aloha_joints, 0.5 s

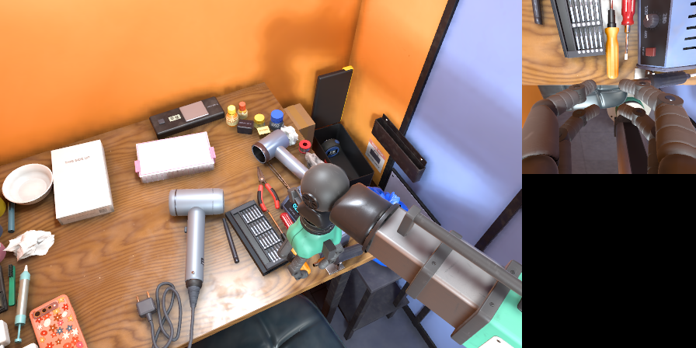R joints -21 56 56 0 -90 110, 602 214 437, 0 0 -100, 2 -100 0, 27, tips 18 -23 146, 18 20 146, -18 20 146, -18 -21 146. Torso joints 752. Camera 294 474 1236, 54 -27 -80, -43 -90 1
[-0.369, 0.056, 0.056, 0.003, -1.569, 1.916, 0.22, 0.018, -0.023, 0.146, 0.018, 0.020, 0.146, -0.018, 0.020, 0.146, -0.018, -0.021, 0.146, 0.752]

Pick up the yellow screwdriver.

[-0.356, 0.055, 0.055, 0.003, -1.570, 1.902, 0.23, 0.018, -0.023, 0.147, 0.018, 0.023, 0.146, -0.018, 0.022, 0.146, -0.018, -0.023, 0.146, 0.752]
